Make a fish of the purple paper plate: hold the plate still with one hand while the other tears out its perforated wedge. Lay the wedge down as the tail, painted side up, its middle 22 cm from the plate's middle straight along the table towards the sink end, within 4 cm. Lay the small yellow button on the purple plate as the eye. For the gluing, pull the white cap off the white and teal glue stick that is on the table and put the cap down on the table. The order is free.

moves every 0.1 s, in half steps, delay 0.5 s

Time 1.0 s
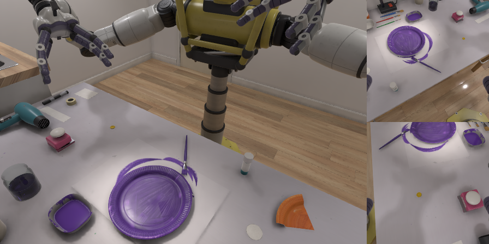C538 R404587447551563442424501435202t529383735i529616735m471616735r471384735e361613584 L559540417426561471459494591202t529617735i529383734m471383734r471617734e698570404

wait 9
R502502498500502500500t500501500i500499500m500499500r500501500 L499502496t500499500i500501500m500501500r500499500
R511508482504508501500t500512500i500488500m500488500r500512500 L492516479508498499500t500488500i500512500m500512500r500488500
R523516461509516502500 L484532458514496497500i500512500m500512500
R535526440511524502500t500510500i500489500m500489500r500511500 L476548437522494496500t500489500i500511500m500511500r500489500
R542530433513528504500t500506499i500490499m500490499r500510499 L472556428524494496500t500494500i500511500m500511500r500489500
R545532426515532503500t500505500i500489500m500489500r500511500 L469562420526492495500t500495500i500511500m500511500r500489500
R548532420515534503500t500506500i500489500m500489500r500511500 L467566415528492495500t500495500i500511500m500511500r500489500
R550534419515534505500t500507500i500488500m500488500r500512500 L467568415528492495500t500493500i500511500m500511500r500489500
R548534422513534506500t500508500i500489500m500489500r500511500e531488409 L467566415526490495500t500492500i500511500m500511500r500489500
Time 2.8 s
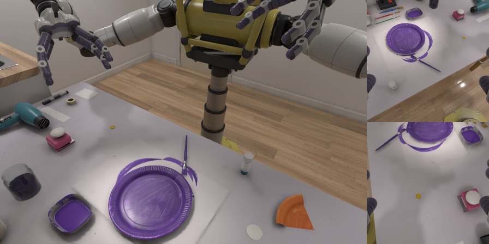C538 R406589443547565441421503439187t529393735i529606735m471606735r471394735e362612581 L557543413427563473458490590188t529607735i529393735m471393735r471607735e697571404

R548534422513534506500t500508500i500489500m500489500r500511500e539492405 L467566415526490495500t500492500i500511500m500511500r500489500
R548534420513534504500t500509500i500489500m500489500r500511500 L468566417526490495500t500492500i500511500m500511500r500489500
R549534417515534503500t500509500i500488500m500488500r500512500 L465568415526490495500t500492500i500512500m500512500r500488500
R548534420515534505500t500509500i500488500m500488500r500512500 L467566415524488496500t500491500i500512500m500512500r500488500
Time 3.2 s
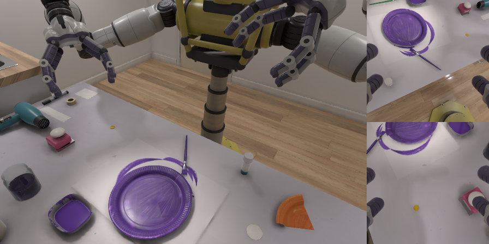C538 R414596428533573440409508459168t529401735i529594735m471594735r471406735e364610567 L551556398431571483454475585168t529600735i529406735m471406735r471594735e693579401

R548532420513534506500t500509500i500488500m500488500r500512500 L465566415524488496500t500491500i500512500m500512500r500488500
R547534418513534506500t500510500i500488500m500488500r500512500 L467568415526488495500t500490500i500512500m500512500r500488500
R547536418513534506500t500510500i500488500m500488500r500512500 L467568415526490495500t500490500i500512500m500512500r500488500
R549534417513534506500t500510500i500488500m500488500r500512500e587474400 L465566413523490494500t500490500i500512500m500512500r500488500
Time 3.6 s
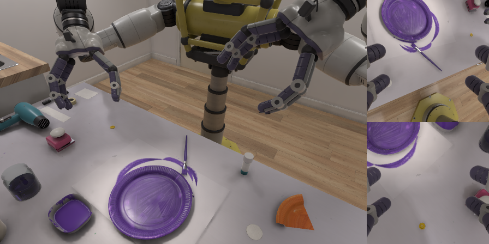C538 R423603412517580443402509483144t529411735i529581735m471581735r471419735e372606547 L544570381435576496448460576145t529590735i529419735m471419735r471581735e685585398

R547534418513534506500t500510500i500488500m500488500r500512500e594474405 L467568415523488494500t500491500i500512500m500512500r500488500
R549536415513532506500t500511500i500488497m500488497r500512497e602470407 L465566415523488494500t500489500i500512500m500512500r500488500
R549538415509530506500t500512500i500488489m500488489r500512489 L466568417521488494500t500488500i500512500m500512500r500488500
R549542415507526507500t500512500i500488484m500488484r500512484 L463566424519490494500t500488500i500512500m500512500r500488500
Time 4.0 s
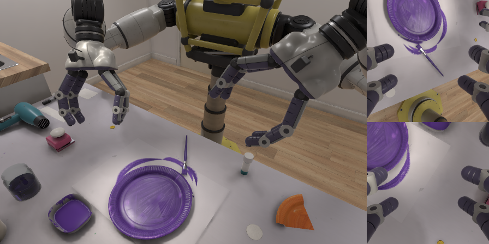C538 R432611395502587451401507508118t529423735i529566735m471566735r471434735e384600525 L538584364439579509442448563120t529578735i529433735m471433735r471567735e674590395

R541544425503518506500t500512499i500488479m500488479r500512479 L464562442513492495500t500488500i500512500m500512500r500488500
R540540431501510504500t500512492i500490486m500490486r500510486 L461558455507492497500t500488500i500513500m500513500r500488500
R532538443496504503500t500512485i500497492m500497492r500503492 L461554469t500487500i500505500m500505500r500495500
R527534450494502501500t500512481i500498498m500498498r500502498 L462548481498494498500t500487500i500506500m500506500r500494500
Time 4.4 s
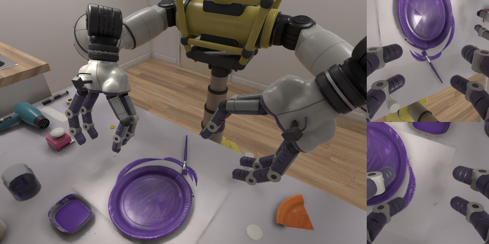C538 R441618379490593464405502532091t529436735i529552734m471552734r471448734e404593504 L531598347442578522437439548093t529566735i529447735m471447735r471553735e660592391

R522530457t500511483 L467540488t500487500
R520524466t500510496i500491497m500491497r500509497 L472534491t500497499i500508498m500508498r500492498
R511514482t500497506i500499500m500499500r500501500 L487518494t500488495i500521493m500521493r500479493
Rt500498499 Lt500497500i500499500m500499500r500501500
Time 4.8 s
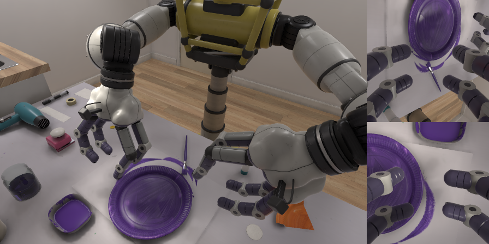C538 R449627363483595473411497545058t529451733i529535713m471535713r471465713e425586490 L524612335443576532433435536063t529550735i529461735m471461735r471539735e644593389

Rt500501494i500502501m500502501r500498501 L500498500i500494502m500494502r500506502
Ri500502501m500502501r500498501
R500504498i500501500m500501500r500499500
R499520496 Lr500501500
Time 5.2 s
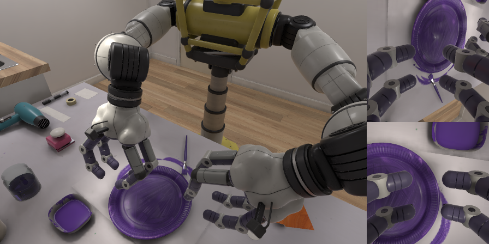C538 R454634354482595473412497547040t529466713i529532710m471532710r471467710e435585486 L517621332443576531432435534042t529536735i529468735m471468735r471533735e638595389

R497538493e506524501
R497548493
R499544494
R498532498
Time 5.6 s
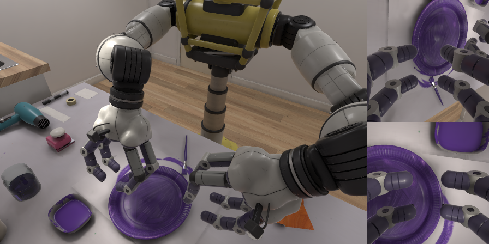C538 R455634353482594471411497546040t529467711i529532710m471532710r471468710e435586486 L516621331443577530432436535038t529532735i529468734m471468734r471532734e638596389

R498524500
R500516500
R500512500
R500508500
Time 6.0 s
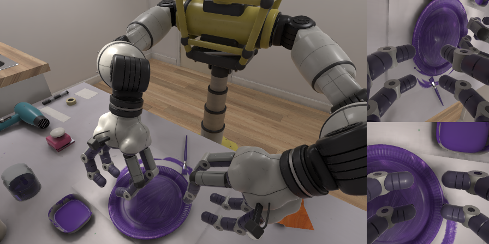C538 R454641352483594471411498546040t529467711i529533710m471533710r471467710e436589486 L516622331443577530432436535040t529533735i529467735m471467735r471533734e638596389

R500510500
R500510500
R500510500
R500510500
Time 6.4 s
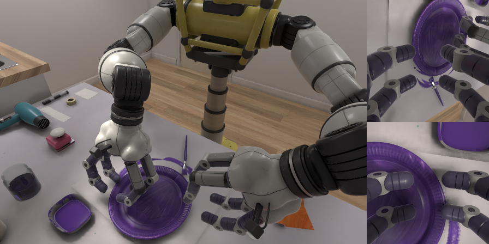C538 R454646352482594471411497546040t529467711i529533710m471533710r471467710e436592486 L516621331443577530432436535040t529533735i529467735m471467735r471533734e638596389

R500510500
R500510500m500501501
Rm500501502r500500501
hold
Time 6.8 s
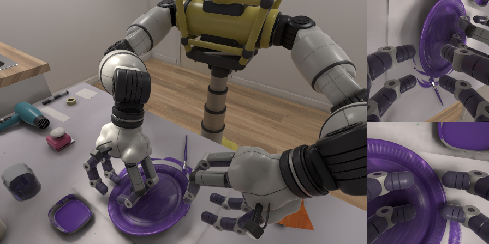C538 R454648352482594471411497546040t529467711i529533710m471533710r471467710e436593487 L516621331443577530432436535040t529533735i529467735m471467735r471533734e638596389

Rm500501503
R500510502
R500514502
R500516500r500499501
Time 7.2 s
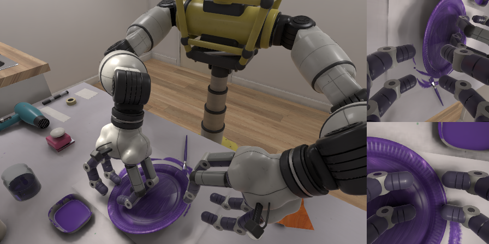C538 R454649352482594471411497546040t529467710i529533710m471532709r471467710e436593487 L516621331443577530432436535040t529533735i529467735m471467735r471533734e638596389

R500518500m500502503
hold
R500518500m500503504
Rm500504504
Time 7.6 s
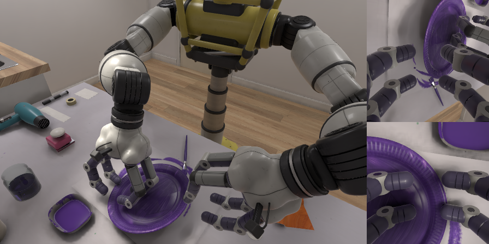C538 R454648352482594471411497546040t529467710i529533710m471532710r471468710e436593487 L516621331443577530432436535040t529533735i529467735m471467735r471533734e638596389

hold
Rr500498502
Rm500505505
hold
L496504501
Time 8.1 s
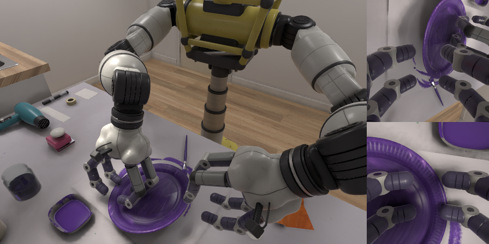C538 R454649352483594472411497546040t529467711i529533710m471531709r471468710e436593486 L516621331443577530432436535040t529533735i529467735m471467735r471533734e638596389

Rm500506505 L486518503
Rr500497502 L473534507
L463548511
Rm500506505 L458554514
Rm500507505 L460552514
L464546513t500499500i500501500m500501500
Rm500507506r500496503 L470540512t500495498i500506498m500506498r500494498
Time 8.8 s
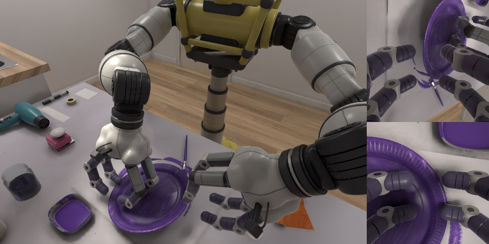C538 R454649352483594472411497546040t529467711i529533710m471532710r471468710e436593486 L515622332443577530432436535040t529533735i529467735m471467735r471533734e638596389

Rm500508506 L474536511t500495500i500505500m500505500r500496500
L481526508t500495500i500505500m500505500
L487520507t500497501i500503501m500503501r500498501
Rr500495503 L493512503t500497500i500503500m500503500r500496500
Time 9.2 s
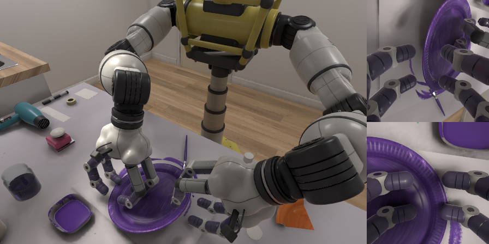C538 R454649352483594472411497546040t529467711i529533710m471532710r471468710e436593486 L507633334443577530432436535040t529533735i529467735m471467735r471533734e634601390

Rm500509506 L496506501t500498499i500503499m500503499r500497499
Lt500492498i500511497m500511497r500490497
Lt500499500i500502500m500502500r500499500
Rr500494502 Lt500496499i500507498m500507498r500494498
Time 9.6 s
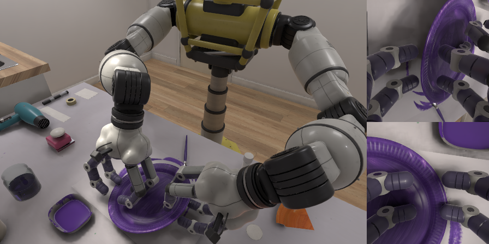C538 R454648352483594472411497546040t529467711i529533710m471532710r471468711e436593486 L502640337443577530432436535030t529528734i529472734m471472734r471529734e632605391

Rm500510506 Lt500498501i500501502m500501502r500500502
hold
Rr500493503 Li500501502m500501502r500500502
Lt500497501i500504501m500504501r500497501
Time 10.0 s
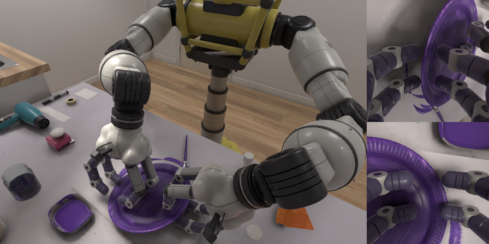C538 R454648352483594472411497546040t529467711i529533710m471532710r471468711e436593486 L501641338443577530432436535021t529524734i529476733m471476733r471525733e631606391

Lt500496500i500505500m500505500r500495500
Rm500511506 Lt500496500i500506500m500506500r500495500
Lt500499500i500506500m500506500r500495500
Li500506500m500506500r500495500
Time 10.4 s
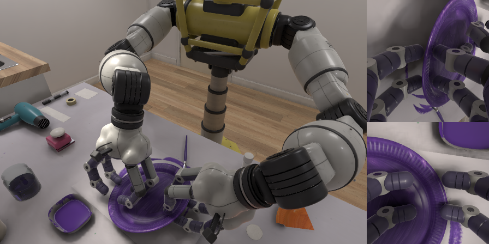C538 R454648352483594472411497546040t529467711i529533710m471532710r471468710e436593486 L501641338443577530432436535013t529519734i529481734m471481734r471521734e632606391

Lr500495500
Rm500511506 Lm500502500r500495500
Lt500495498i500507497m500507497r500494497
Rr500494503 Lt500489495i500514493m500515492r500486493
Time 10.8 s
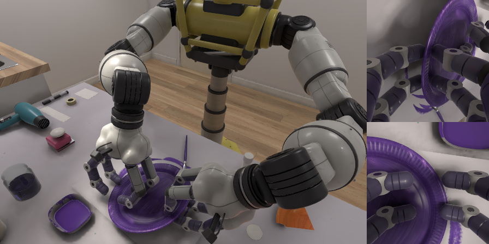C538 R454648352483594472411497546040t529467711i529533710m471532710r471467710e436593486 L501641338443577530432436535005t529516735i529485735m471485735r471518735e631606391

Rr500494504 Lt500485493i500521489m500523488r500479489
Rm500512506 Lm500522489r500479490
Lm500521490
L504500497i500519491
L505500495
